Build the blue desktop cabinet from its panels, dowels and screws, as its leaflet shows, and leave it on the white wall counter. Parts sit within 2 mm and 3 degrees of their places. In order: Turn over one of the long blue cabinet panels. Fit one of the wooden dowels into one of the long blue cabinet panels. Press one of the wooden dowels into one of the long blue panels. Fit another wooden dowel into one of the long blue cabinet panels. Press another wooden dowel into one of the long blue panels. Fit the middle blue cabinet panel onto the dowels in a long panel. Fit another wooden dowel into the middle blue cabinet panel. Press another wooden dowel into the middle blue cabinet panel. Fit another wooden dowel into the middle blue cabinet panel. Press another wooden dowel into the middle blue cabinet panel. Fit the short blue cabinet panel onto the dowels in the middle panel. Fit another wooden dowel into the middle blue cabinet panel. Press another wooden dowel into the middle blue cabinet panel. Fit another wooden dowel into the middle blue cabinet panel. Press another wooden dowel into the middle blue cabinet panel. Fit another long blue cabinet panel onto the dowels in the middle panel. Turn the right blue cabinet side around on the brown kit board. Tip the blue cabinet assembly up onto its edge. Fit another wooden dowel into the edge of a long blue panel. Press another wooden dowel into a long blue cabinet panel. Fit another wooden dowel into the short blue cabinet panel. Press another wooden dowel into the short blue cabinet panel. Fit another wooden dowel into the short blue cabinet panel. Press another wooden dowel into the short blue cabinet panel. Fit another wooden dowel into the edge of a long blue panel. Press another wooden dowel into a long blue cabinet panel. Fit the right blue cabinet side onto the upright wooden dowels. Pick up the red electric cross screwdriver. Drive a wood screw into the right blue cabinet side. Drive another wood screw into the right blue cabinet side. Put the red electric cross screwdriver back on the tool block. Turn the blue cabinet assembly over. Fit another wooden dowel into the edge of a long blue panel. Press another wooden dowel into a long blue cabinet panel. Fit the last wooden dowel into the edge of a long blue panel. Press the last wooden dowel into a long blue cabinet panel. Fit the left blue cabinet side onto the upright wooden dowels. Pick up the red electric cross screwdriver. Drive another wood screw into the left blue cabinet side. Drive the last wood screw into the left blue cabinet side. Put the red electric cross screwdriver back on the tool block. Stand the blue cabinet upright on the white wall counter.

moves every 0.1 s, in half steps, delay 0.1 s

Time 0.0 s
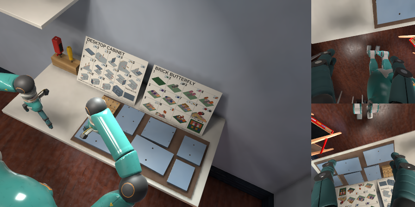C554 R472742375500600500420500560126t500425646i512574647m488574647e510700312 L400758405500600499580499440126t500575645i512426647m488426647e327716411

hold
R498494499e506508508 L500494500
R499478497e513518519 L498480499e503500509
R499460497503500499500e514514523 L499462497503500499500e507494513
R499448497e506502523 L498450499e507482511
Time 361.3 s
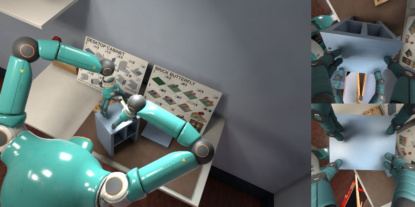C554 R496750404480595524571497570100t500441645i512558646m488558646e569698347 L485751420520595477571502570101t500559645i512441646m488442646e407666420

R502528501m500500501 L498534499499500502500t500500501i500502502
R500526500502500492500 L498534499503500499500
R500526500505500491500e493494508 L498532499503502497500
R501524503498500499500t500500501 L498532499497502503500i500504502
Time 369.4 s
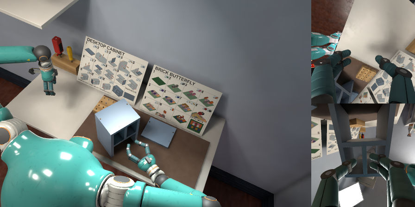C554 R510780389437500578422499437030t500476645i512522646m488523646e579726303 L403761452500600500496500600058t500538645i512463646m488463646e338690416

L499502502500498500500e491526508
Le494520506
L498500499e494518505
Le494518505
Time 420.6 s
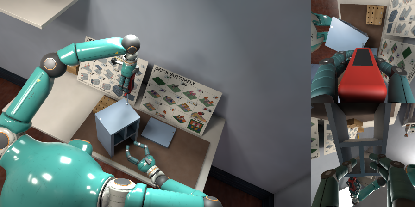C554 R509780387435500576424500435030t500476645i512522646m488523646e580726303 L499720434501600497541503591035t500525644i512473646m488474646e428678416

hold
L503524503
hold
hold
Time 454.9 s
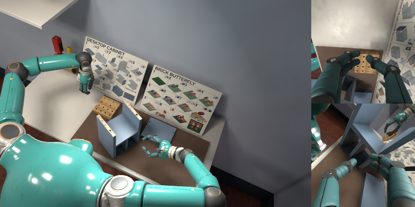C554 R526782394419544540503436577030t500476646i512523646m488523647e579715308 L446782470500600500540500592013t500515645i512486646m488486646e374723440

R555488538525438447500t500489500i500511500m500511500e497484570 L582552540500502500500
R552488541524436449500t500481500i500519500m500519500 L569550534
R544494547527434454500t500475500i500525500m500525500 L547550525501500498500
R538502554530434459500t500473500i500527500m500527500 L525544514
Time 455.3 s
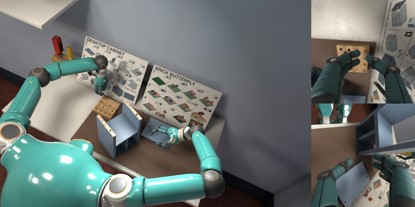C554 R539780402429569514446433550056t500463646i512536647m488536647e579711322 L462794479499600499541501591013t500515645i512486646m488486646e396731442

R530508558529432461500t500473500i500527500m500528500 L507536504
R528508559529430461500t500474499i500523500m500526499 L502524501
R526510558528430463500t500476495i500527493m500527493 L500512500
R522514557528430463500t500480492i500521492m500520492 L500506500
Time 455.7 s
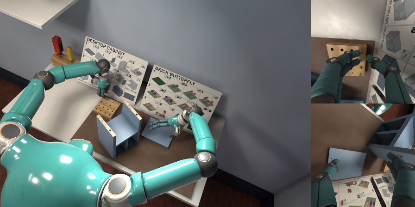C554 R546782414448586499414448498123t500429646i512568647m488570647e575712340 L464801480500600500540500591013t500515645i512486646m488486646e400735441

R505522552526428464500t500487493e470496562 L500502500
R484532545521426467500e467496559
R472538542518426468500
R467542538518426468500
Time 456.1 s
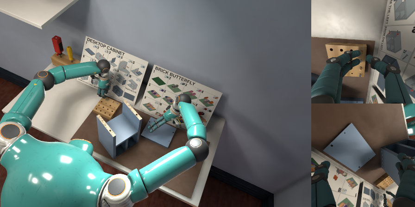C554 R547788425474596494421475444126t500413639i512585640m488585640e569712354 L464801480500600500540500591013t500515645i512486646m488486646e400735441

R471538533515434471500
R475528526513448477500
R482520517509462484500i500501500
R488516511505474489500 L500500500
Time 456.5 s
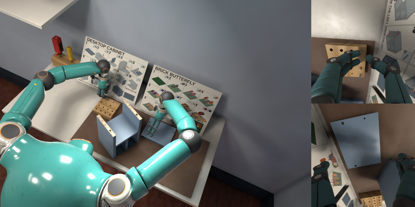C554 R541796432497600498454497411126t500412638i512586639m488585640e562714364 L464801480500600500540500591013t500515645i512486646m488486646e400735441

R494510506504486495500
hold
R500500500500500500500
hold
hold
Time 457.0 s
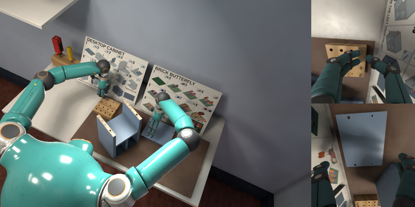C554 R540797432500600500460500408126t500412638i512586639m488585640e562714365 L464801480500600500540500591013t500515645i512486646m488486646e400735441

L501506498
L504512495
L504518493
L504522495500502500500
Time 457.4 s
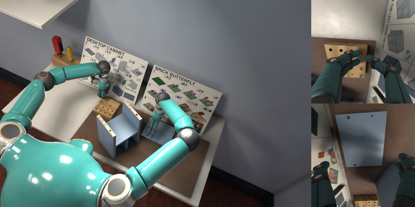C554 R540797432500600500460499408126t500412638i512586639m488585640e562714365 L465803479500600500541500591013t500515645i512486646m488486646e400736441

L501520496
L500516500
L500510500
L500506500
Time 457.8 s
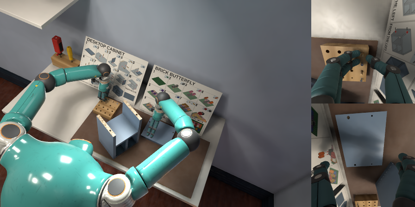C554 R540797432500600500460499408126t500412638i512586639m488585640e562714365 L465807478500600500541500591013t500515645i512486646m488486646e401738441

hold
hold
Lt500498500i500502500m500502500
Lt500495500i500504500m500505500
hold
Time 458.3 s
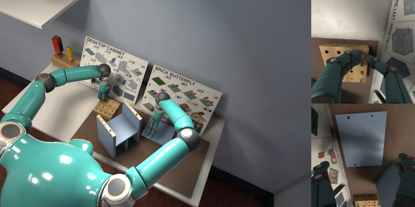C554 R540797432500600500460499408126t500412638i512586639m488585640e562714365 L465808478500600500541500591012t500515645i512486646m488486646e401738441

Lt500495500i500504500m500505500
Lt500501500i500504500m500505500
L500502500t500501500i500504500m500505500
Lt500498499i500501500m500501500
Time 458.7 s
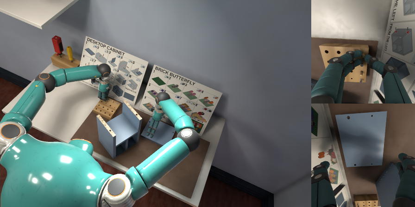C554 R540797432500600500460499408126t500412638i512586639m488585640e562714365 L465807478500600500541500591004t500511646i512490646m488491647e401738441

Lt500494498i500502499m500501499
Lt500491497i500503498m500502498
Li500504498
Lm500502499
